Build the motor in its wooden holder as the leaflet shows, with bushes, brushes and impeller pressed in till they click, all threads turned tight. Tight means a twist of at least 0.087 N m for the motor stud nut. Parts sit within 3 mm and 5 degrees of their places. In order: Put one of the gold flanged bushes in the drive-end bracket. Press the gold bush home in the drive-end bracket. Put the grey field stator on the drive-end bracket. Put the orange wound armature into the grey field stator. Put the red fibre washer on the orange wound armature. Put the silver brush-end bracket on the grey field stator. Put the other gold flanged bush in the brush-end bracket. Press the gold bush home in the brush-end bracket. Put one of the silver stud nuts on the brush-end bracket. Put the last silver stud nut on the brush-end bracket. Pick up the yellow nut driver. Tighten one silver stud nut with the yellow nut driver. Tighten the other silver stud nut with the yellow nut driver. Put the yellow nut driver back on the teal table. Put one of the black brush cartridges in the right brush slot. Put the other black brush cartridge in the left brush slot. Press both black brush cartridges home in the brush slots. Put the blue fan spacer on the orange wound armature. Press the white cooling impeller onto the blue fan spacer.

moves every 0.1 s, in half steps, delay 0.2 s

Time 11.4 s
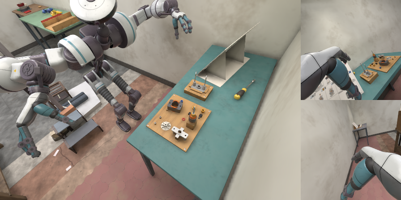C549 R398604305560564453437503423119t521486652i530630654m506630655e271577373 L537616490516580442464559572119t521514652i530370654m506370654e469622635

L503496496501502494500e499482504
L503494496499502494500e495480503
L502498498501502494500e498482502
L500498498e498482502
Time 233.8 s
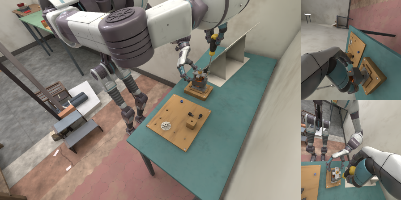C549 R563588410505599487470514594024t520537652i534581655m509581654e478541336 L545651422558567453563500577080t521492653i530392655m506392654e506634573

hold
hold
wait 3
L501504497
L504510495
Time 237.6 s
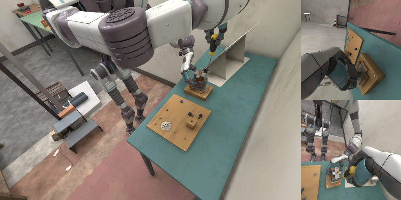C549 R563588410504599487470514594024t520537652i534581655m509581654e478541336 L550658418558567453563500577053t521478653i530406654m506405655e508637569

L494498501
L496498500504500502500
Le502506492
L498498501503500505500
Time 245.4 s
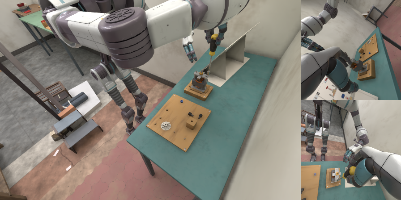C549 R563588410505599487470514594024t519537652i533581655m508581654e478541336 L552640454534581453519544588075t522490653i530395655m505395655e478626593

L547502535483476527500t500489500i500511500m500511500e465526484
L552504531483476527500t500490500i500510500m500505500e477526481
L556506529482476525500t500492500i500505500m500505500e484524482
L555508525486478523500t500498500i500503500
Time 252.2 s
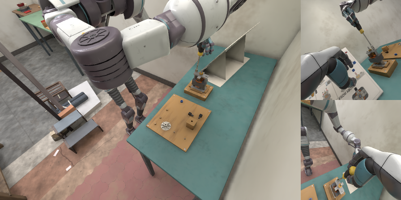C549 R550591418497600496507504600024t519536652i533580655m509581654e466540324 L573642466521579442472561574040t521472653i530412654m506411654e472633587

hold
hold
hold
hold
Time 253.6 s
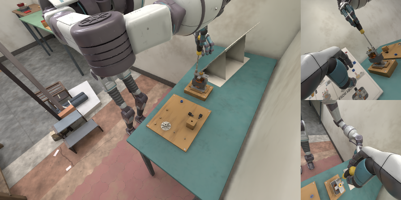C549 R550592420499600491508509599028t519534653i533582655m509583654e467538326 L573642466521579442472561574040t521472653i530412654m506411654e472633587

Rt500498500i500503500m500503500
Rt501493500i500506500m500506500
Rt502493501i500506500m500506500
Rt502496500i500503500m500503500
R500500500498494501500
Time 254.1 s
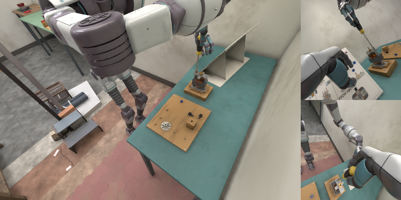C549 R550592420499600491508509599037t519530653i534586655m509587655e467538325 L573642466521579442472561574040t521472653i530412654m506411654e472633587

R501500502494458499500m500499500e528508523
R499500503492420498500
R500502504492396498500e568516561
R500502504491392496500
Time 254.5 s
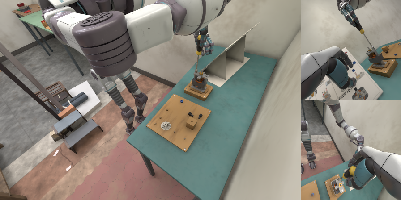C549 R549592420502599489490511599040t521528653i534588655m509589655e472540330 L573642466521579442472561574040t521472653i530412654m506411654e472633587

R499498503492392495500e556494562
R496498500491392494500
R494498499493392493500e536474548
R497500499495392491500e526444543
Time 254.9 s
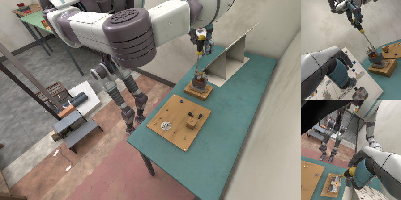C549 R550592420514599490426517565040t521528653i534588655m509588655e483541341 L574642466521579442472561574040t521472653i530412654m506411654e472633587

R499498498496392490500e512414535
R498498497496398490500i500498500m500498500e505436523
R496498498497434495500t500504501i500495500m500495500
R499500498498472497500t500507501i500495500m500495500
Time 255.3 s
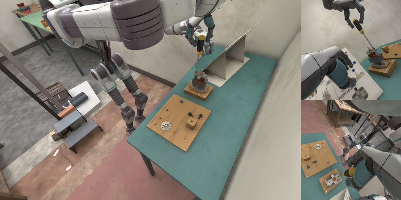C549 R550592420524597502403524497040t521528653i534588655m509588655e486529347 L574642466521579442472561574040t521472653i530412654m506411654e472633587

R501500497t500504500i500495500m500495500
Rt500505500i500495500m500495500
Rt501504499i500498499m500498499
Rt501515496i499494498m500494497
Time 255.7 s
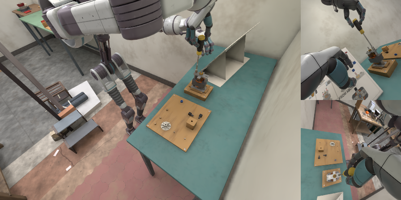C549 R550592420526596506406526477028t521533653i534582655m509582655e486529347 L573642466521579442472561574040t521472653i530412654m506411654e472633587

Rt503525492i499489496m499490495
R500500500500508500500t502525492i498487497m499489496
R501500502500546500500m499489496e495494496
R500500504500588500500
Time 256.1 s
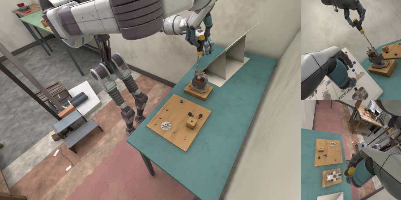C549 R549592420525597506406526477024t521537652i534581654m509581654e486529347 L573642466521579442472562574040t521472653i530412654m506411654e472633587

R502498503500612500500t503522493e481496477
R502500503500618500500t503521494i499488497m500490497e474494469
R504500502502618499500t503520494i499489497m500491497e465486463
R501500502502618499500t502519495i499490497
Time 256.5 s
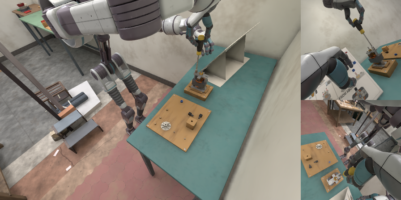C549 R550592420524597490410526534024t521536653i533581655m508581654e483528344 L573642466521579442472561574040t521472653i530412654m506411654e472633587

R503500501502618499500t502517495i499491497m500492497e452474457
R504500500501618497500t502516496
R504500500501616497500t502516496i499492498m500493498e448444469
R502500499501612497500
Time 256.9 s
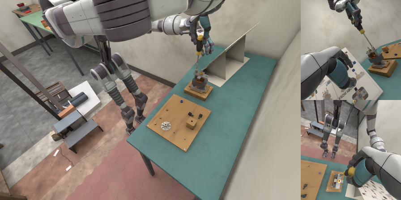C549 R550592420509596475464526590024t521536653i534581654m509581654e475522337 L573642466521579442472562574040t521472653i530412654m506411654e472633587

R502498499501608497500e452420490
R502500499502602499500e457414503
R502500499500598500500t502515496i499493498m499494498
R502498496499596498500e468392540
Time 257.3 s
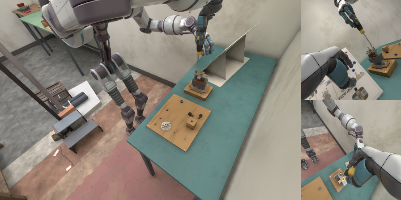C549 R550592420489596476538526589025t521536653i534581654m509581654e466507335 L573642466521579442472561574040t521472653i530412654m506411654e472633587

R501500497499594498500t502514496
R499498498499592498500e477380577
R499498498497590499500
R501498497497592499500t502515496e492392610
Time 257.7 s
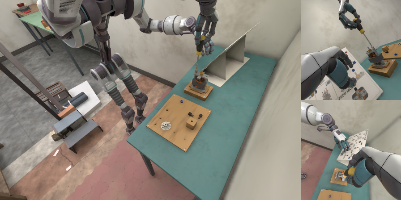C549 R550592420477597488585526546025t521535653i534581654m509581654e461486345 L573642466521579442472561574040t521472653i530412654m506411654e472634587

R499500498498596501500e496404620
R498500497498598501500
R497500495498600501500e507448596
R497500495496602500500e519490542
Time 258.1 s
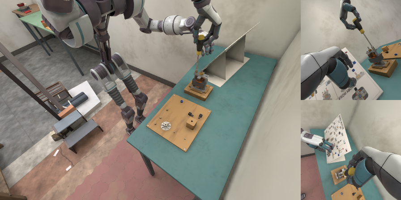C549 R550592420474596505595526485025t521535653i534581654m508581654e460467367 L573642466521579442472561574040t521472653i530412654m506411654e472634587

R497500495497606502500e534532494
R497502495498612504500e547564462
R497502495499616503500e554582450
R496502500498616504500e560594452
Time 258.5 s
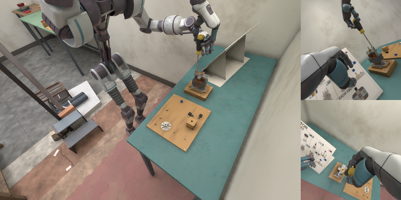C549 R550592420484597521561526425025t521535653i534581654m509581654e465471369 L573642466521579442472561574040t521472653i530412654m506411654e472633587

R497502502498584504500e544568473
R498502504498540504500t502516496i498492498
hold
hold
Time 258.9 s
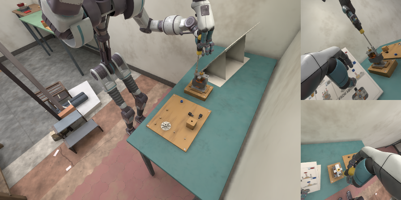C549 R550592420501597526501526403025t521536653i534581654m509581654e473483363 L574642466521579443472561574040t521472653i530412654m506411654e472633587

hold
R499500498
hold
hold
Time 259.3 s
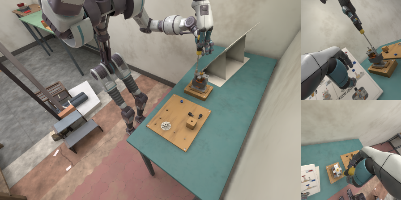C549 R550592420500597525500525403025t521536653i533581654m508581654e474483364 L573642466521579442472561574040t521472653i530412654m506411654e472633587

hold
Rt502510498i499495499m500496499
R499500498t500502500i500499500m500499500
Rt500499500i500501500m500501500
hold
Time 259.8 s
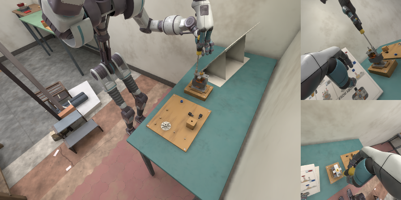C549 R549592420500597525500525403026t521535653i533581655m509581654e474483363 L573642466521579442472561574040t521472653i530412654m506411654e472633587

Ri500501500m500501500
Rt500500499i500501500m500501500
Rt500497500i500504500m500504500
Rt501493500i500507500m500507500
hold
Rt501496500i500502500m500502500
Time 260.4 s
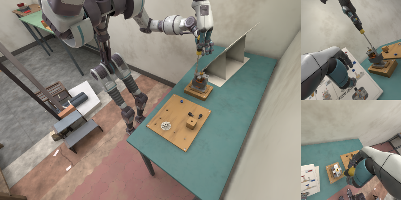C549 R549592420500597525500525403032t520532653i533585655m509584654e474483363 L573642466521579442472561574040t521472653i530412654m506411654e472633587

R500500500502486499500t500499500
R503500501502446499500
R503500501502406499500e475516447
R504498500502386499500
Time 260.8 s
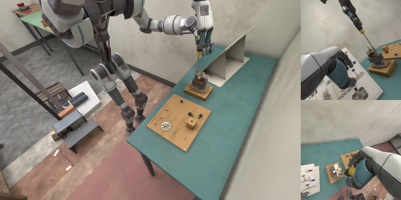C549 R549592420498597526507526404041t521527653i533589655m509588654e472484360 L574642466521579442472562574040t521472653i530412654m506411654e472633587

R503498501502384499500e466530429
R501500502502386499500
R502500503501388497500e472546431
R502500503503394498500
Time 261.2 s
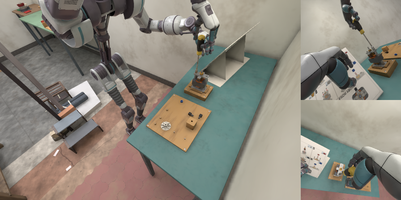C549 R549592420478596515578526443041t521527653i533588655m509588654e467490347 L573642466521579442472561574040t521472653i530412654m506411654e472633587

R501500502503398498500e480558440
R500504500504402500500
R501500502502406499500e493566455
R501498502502406499500
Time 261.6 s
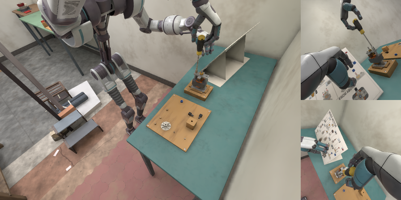C549 R549592420474596496596526510041t521527653i533588655m509588654e463502336 L573642466521579442472561574040t521472653i530412654m506411654e472633587

R500500504503406501500e508572471
R499502503503406501500
R498500501503406501500e520576487
R496502500501404502500
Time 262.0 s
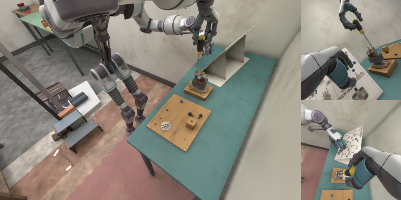C549 R549592420480596483575526561040t521527653i533588655m509588654e465516330 L573642466521579442472561574040t521472653i530412654m506411654e472633587

R498500501501400502500e534566510
R498502501501396502500
R498500501501390502500e547552530
R496502500499386503500
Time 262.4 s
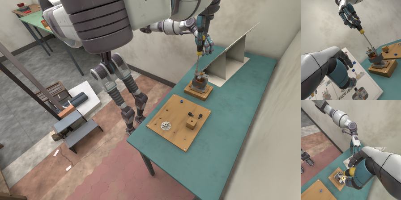C549 R549592420496597474520526595040t521527653i533588655m509588654e471530330 L573642466521579442472561574040t521472653i530412654m506411654e472633587

R496500500499384503500e551528544
R497500499498384501500
R499500498498382501500e543508547
R496500498497382502500
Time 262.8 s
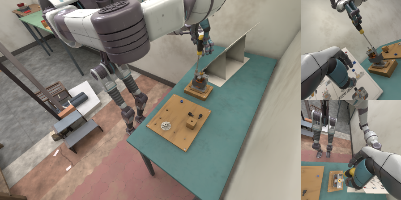C549 R550592420518597481438526574040t521527653i533588655m509588654e479538337 L574642466521579442472561574040t521472653i530412654m506411654e472633587

R498498497497382502500e532496541
R498502497496384500500
R501498497497398499500t500502500i500498500m501499500e517490525
R499500498498438501500t500505500i500495500m501496500
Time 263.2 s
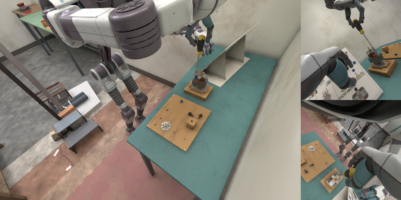C549 R550592420526597498404526514040t521527653i533588655m509588654e485539344 L573642466521579442472561574040t521472653i530412654m506411654e472633587

hold
Rt500504500i500495500m500496500
R500500500497500499500t500504500i500495500m500496500
Rt500499500i500499500m500496500
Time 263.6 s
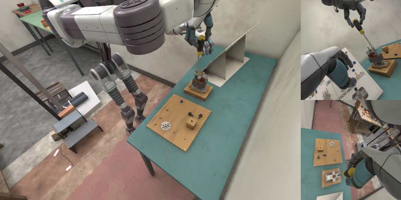C549 R549592420525597507406526478032t521532653i533584655m509584654e486538346 L573642466521579442472561574040t521472653i530412654m506411654e472633587

Rt501507499i500496499
Rt502519495i499491497m499494497
Rt502525493i499489497m499492496
Rt502521494
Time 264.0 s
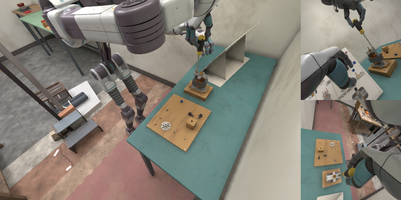C549 R549592420525597506406526477029t521532653i534582655m510582654e487538346 L573642466521579442472561574040t521472653i530412654m506411654e472633587

R501500502500514500500t502521494i498488497m499490497e497486499
R501500502500554500500t503520495e494482494
R502500503500594500500i498489497e485486483
R501500502500614500500t503522494i499488497
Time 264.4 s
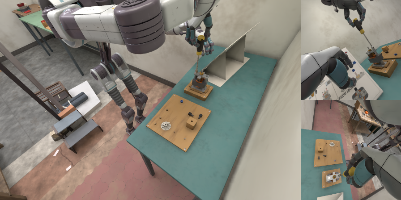C549 R549592420525597504405526484026t521535653i534581655m509582654e486536346 L573642466521579442472561574040t521472653i530412654m506411654e472633587

R502500503500618500500t503523493m500489496e473496467
R501500502502618499500t503524493i499487496
R504500502501618497500t503523493i498488496m500489496e458484455
R503500501501618497500t503521494i498489497m500490497
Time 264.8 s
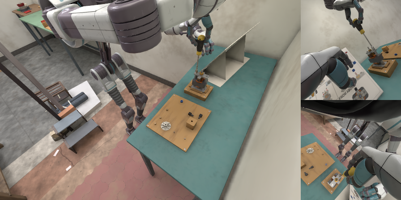C549 R550592420520597484421526555026t521534653i534581655m509582654e482534340 L573642466521579442472561574040t521472653i530412654m506411654e472633587

R503500501501618497500i498490497e451464458
R503500498502616499500t503520494
R505500497501612497500m499491497e449440470
R502502496499606498500t503519495i498490497
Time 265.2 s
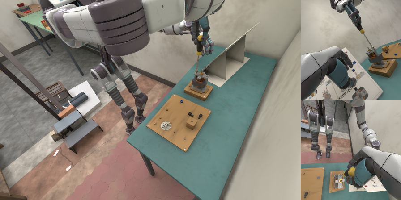C549 R549592420503596473487527596026t521534653i534580655m509582654e473528333 L573642466521579442472562574040t521472653i530412654m506411654e472633587

R502500499499602498500t503520495e461422494
R501500497499598498500
R501500497499592498500e473412517
R501500497499590498500
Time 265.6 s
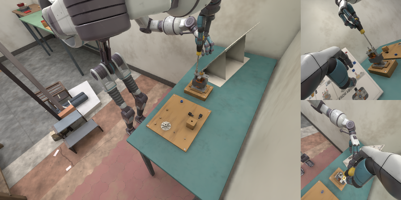C549 R549592420483596480562526574027t521534653i533580654m508581654e465514331 L573642466521579442472562574040t521472653i530412654m506411654e472634587

R501500497499590498500e486412539
R500500496498590501500
R498500497498592501500e498416558
R500500496498596501500
